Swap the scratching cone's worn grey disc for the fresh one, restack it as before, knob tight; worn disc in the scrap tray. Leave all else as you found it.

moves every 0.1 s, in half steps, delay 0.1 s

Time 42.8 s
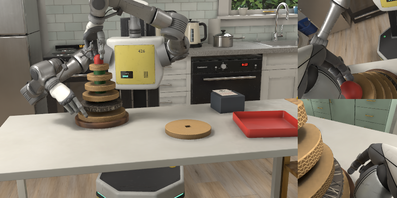C515 R430602586551582526542502409051t511505634i516597635m507547581r490543572e356599666 L449549602514597482562478425033t514476634i526427635m507426635r489457571e530519624

L500498500500428500500t502477493r500500497
L499498498501406502500t502475493i498511497m500513496r500500497e552470509
Rt500501500 L499498498498390501500t502473492i498512497m500514496r500500497
L499498496498384501500t502471491i498513496m500515495r500500497
L501498496498382501500t502473492r500499497e532444531
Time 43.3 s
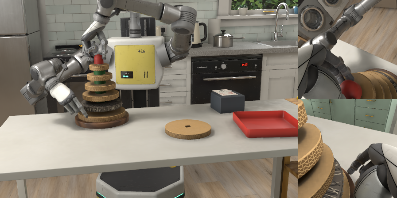C515 R430602586551582526542502409051t511505634i516597635m507547581r490543572e356599666 L448549602523597498597477492031t515473634i525428635m507426635r489457566e542510627

L502498495498382501500t502475492i498511497m499513495r500499497
L504498494498382501500t501477493i498510497m499511496r500499497e498434541
L507498495500382500500t501478494i499509498
L507498495500382500500t501480495m500511497r500499498
L508498497499382498500t501481495e447448542
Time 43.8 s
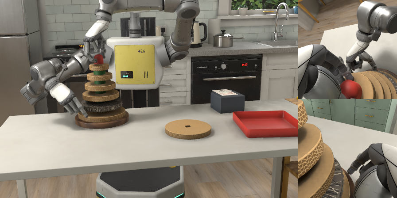C515 R430602586551582525542502409051t511505634i516597635m507547581r490543572e356599666 L448549601513597520551477583031t515473634i526428635m507426635r489455561e541494638

L510498499499382498500t500481495i498508498m500510497r500498499e433452543
L510498499499382498500t500482495m499510497e425464539
L511498500499382498500t500482496e419476535
L511498502499382498500t500482496m499509497e417488529
L510498505499382498500t500482495i499507498e415500524
